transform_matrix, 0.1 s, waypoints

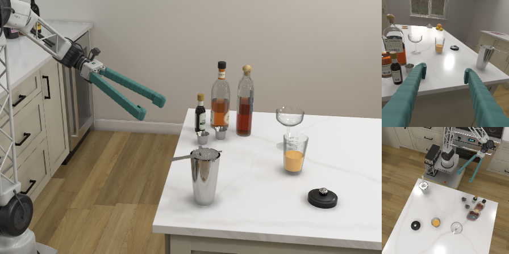R 429 -437 1082, -26 -89 -38, -96 28 1, 125. Camera -1350 -899 1800, 90 16 -40, 18 -98 2
matrix: -0.098 -0.960 -0.262 0.429 -0.363 0.280 -0.889 -0.437 0.927 0.008 -0.376 1.082; gripper: 0.125

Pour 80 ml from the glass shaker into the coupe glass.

matrix: -0.093 -0.966 -0.241 0.412 -0.342 0.258 -0.903 -0.511 0.935 -0.001 -0.355 1.072
